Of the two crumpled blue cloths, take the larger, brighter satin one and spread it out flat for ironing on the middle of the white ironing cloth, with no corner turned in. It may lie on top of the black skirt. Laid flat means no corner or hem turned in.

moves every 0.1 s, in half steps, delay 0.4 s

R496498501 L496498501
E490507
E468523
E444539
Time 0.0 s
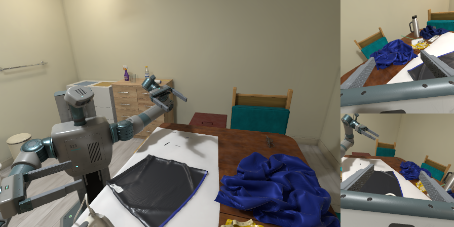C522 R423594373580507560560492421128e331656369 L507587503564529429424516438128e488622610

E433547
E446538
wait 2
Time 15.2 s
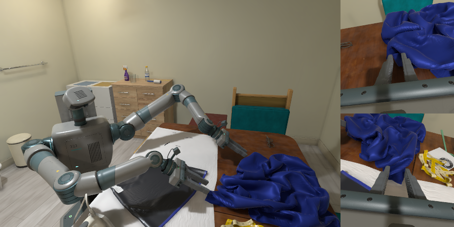C522 R536656417585551490488500401042e396633402 L601656479576555466459500409024e510588570

R509532500501492493500 L516548487498520496500
R509536500501490493500 L509554491499516498500
R506536499499488494500 L504554495499510498500
R507536501500488496500 L502542499501506502500
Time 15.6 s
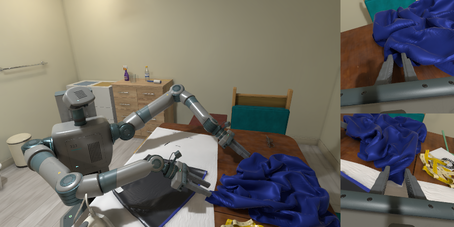C522 R537659417587549491490500400042e397636402 L604661478570555454445500417024e510589571

R504534500500490496500 L500526500502502504490
R506532499501492497500 L499526503506500506487
R507528501499492498497 L501526502507500510493e506478465
R505518502498494501500 L500526504510500511494
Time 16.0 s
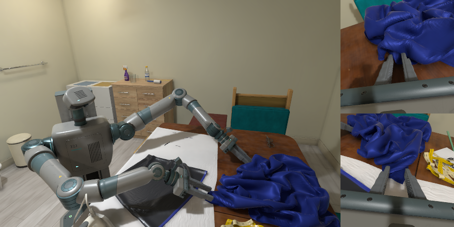C522 R539665417588546497496500400042e396641402 L606668476567554449439500421024e513596572

R503520501499498507490 L499526503510500511500
R503520501501500511490 L499526503511498512500
R503520501500500513490 L499524503
R503520501500500513500 L495514507507496510500
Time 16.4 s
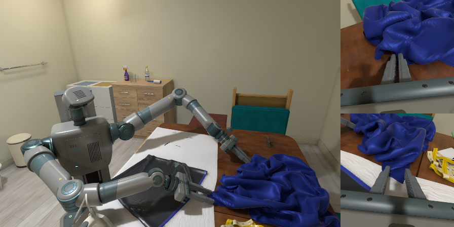C522 R540668416590545501501500400042e396644402 L606668476565556449438500421006e513594569

R500520500501500515490 L491498516506494506490
R502520499501500515490 L484472529503490505500
R500520500501500515490 L478444539501486502500
R500520500501500515490 L472416546500482500500
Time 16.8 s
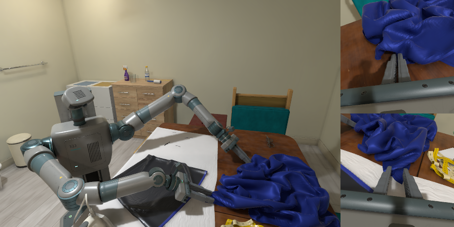C522 R540668417588547501501500400033e397642404 L606668476563560451439500421005e512587563

R498520501501500515491 L472408549499480498500
R498520501499502516492 L475416547499482498500e447438519
R498520501499502514495 L479432538499486498500
L486458525
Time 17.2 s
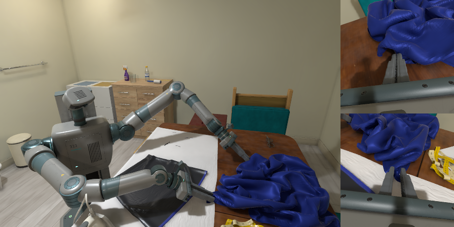C522 R541668416585552501501500400016e399640405 L604662482566561456444500417002e507579564

R497520499500500509500
L497492504
hold
hold
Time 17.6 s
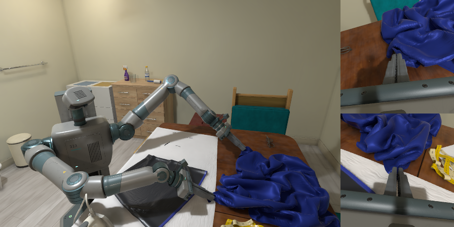C522 R541668417583556501501500400005e401638407 L600650488570560461451500413002e499570567

hold
hold
hold
L499502498
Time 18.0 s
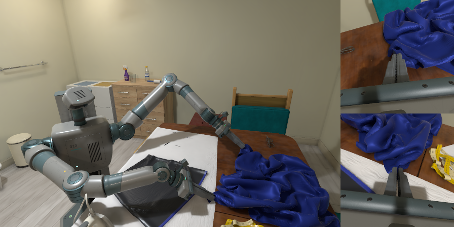C522 R541668417582557501501500400005e401637407 L600649489570560461451500413002e498569567

hold
hold
hold
L500498500
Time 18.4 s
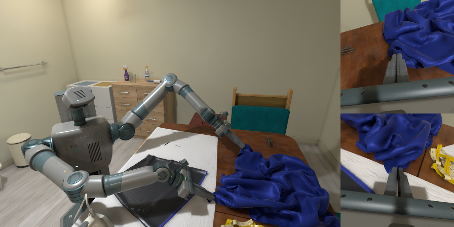C522 R541668417582557501501500400005e401637407 L600650489570560461451500413002e498569567

hold
hold
R497510499500502500500 L489504506500492500500
R497502499500502496500 L479508511500482500500
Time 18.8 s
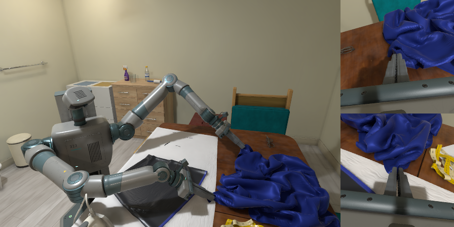C522 R541668417582557501501500400005e401637407 L600650488570560461451500413002e499570567

R496498500500500491500 L465514516500474500500
R496494500500500491490 L458512520501468502500
R496492500500500491500 L453514523501464502500
R496490500501500493500 L451516523501464502500
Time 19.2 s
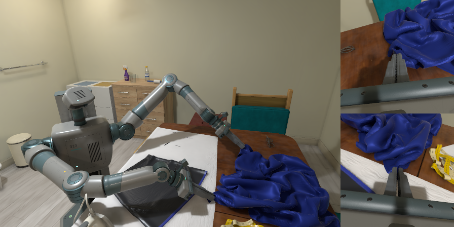C522 R541668417583556501501500400005e400638407 L599651489571560464454500411002e499571569

R494490501501500493500e494502492 L453520523500466500500
L455524522500470500500
R494490501 L456530519500472500500
R494490501 L457536516501476502500
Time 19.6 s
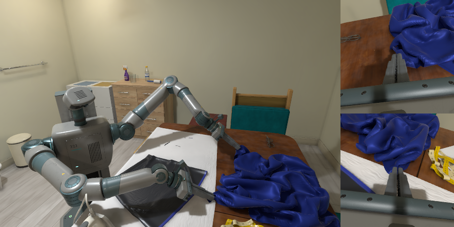C522 R540668416586552501501500400004e398639404 L592653492576561477471500404002e499573571

R491486500 L457540513499478503500
R488486499499502503500 L461540512499480503500
R487482500 L464536510500482500500
R487480500499502503500 L471532509502484499518
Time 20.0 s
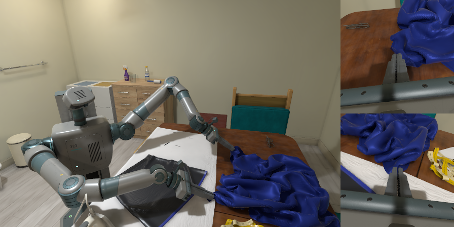C522 R540666416587550501501500400004e397639403 L585658495579561490487500401002e501575570

R486478499499502503500 L479520507500486496500
R484478499500502504500 L485510506501490493525
R484478499 L488496504499496494500
R484478499500502504500 L487484505500502496500
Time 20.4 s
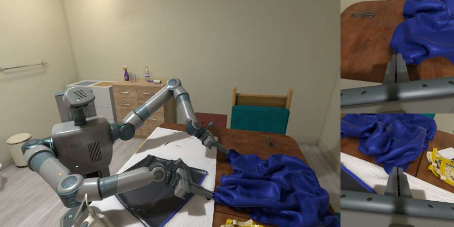C522 R539664416586551500500500400004e397637402 L580664497579562498498500400013e505578567

R486480499 L481470508501508497500
R486480499501502502500 L474456507501514497503e466474529
R488484499501502502500 L464442510502518499500
R490488498 L456434512500522500500
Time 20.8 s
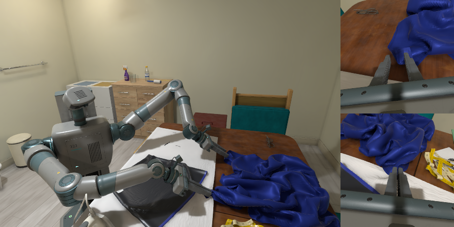C522 R536661416585553499499500400004e396634401 L578665498581559500501500400038e506579567

L451430515501524502500
R496494500 L447430515499526503503
L453438514499524503500
L461448512499520503500e438478546
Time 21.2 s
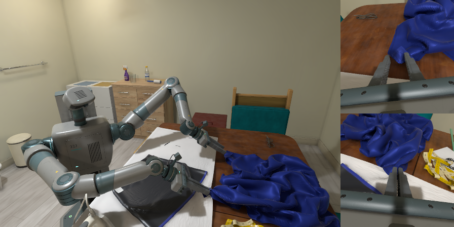C522 R535659416584554498498500400004e395632400 L573658499581558494492500400041e498573572

L474468507e465494532
hold
L494494501
hold
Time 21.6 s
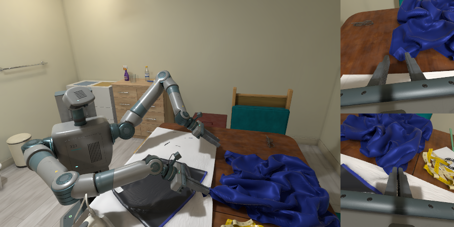C522 R535658416584554498498500400004e395632400 L566648501579559483479500402044e485565581

L496496502
hold
hold
hold
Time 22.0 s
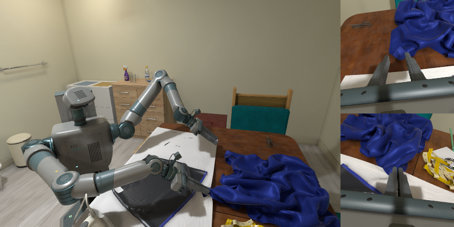C522 R535659416584554498498500400004e395632400 L564646501578560481477500403044e483565583

L496496502
hold
hold
hold
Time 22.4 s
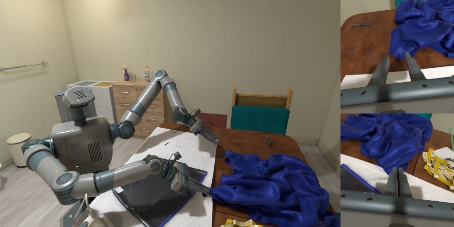C522 R535658416584554498498500400004e395632400 L564646501578560481477500403044e482565583

hold
R498500501 L510500497503500505500e514508497
L523502492505502513500e523512492
R501502502 L538504487507502521500e528506476
